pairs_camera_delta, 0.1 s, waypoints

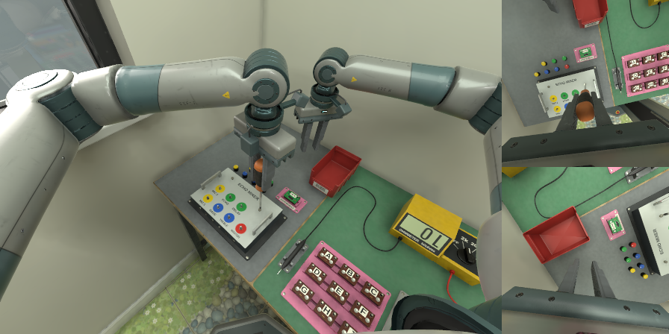R 190 -67 720, 0 65 76, -98 15 -13, 30. L 24 32 542, 0 66 75, 65 57 -50, 29. Base. Head -12 49. Camera 624, 0 -66 -76

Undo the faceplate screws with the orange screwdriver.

R: position x=+1 y=+0 z=+0 rotation rx=+0.0 ry=+0.2 rz=+0.1 | L: position x=-1 y=-1 z=+1 rotation rx=+0.0 ry=+16.6 rz=+18.9 grip=-29 | base forward=+0 left=+0 turn_left=+0.0 | head pan=+0.1 tilt=+0.0
